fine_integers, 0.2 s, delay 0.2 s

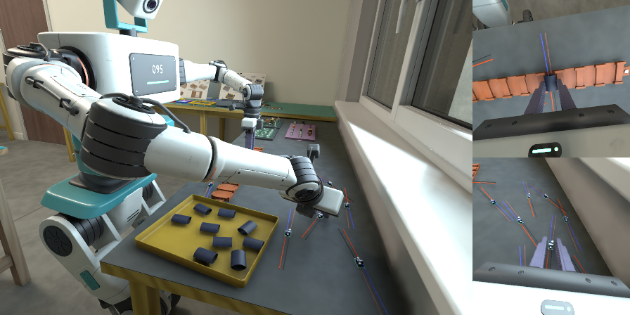R 601 20 22, 25 72 -64, 94 -33 0, 22. L 323 351 24, 0 0 -100, -1 100 0, 30. Base. Camera 545 -613 378, -26 90 -34, 96 29 3
60131,2004,2167,-20172,-14301,-9367,2245,32305,35086,2372,193,-31369,-8,3024,0,0,0

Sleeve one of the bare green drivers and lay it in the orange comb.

60206,2066,2017,-20178,-14301,-9375,846,32309,35097,2310,196,-31379,-11,4524,-1,-6,1
